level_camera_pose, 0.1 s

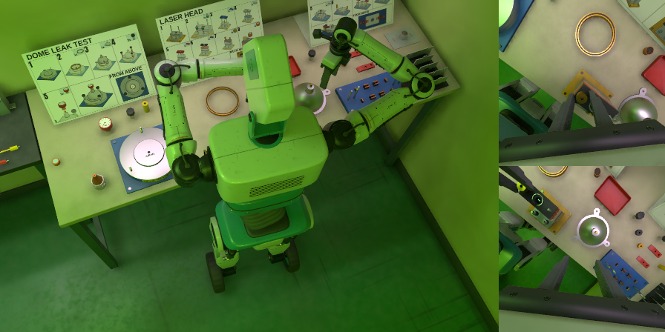R 355 1395 1006, 0 100 0, 58 0 82, 62. L 98 1498 939, 0 100 0, 34 0 94, 35. Base. Camera 2506, 4 91 42, 100 -5 0
R589849502500600500558500582062 L524874485500600500534500594035 B500500500

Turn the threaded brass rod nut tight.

L524875485500600500512500599013
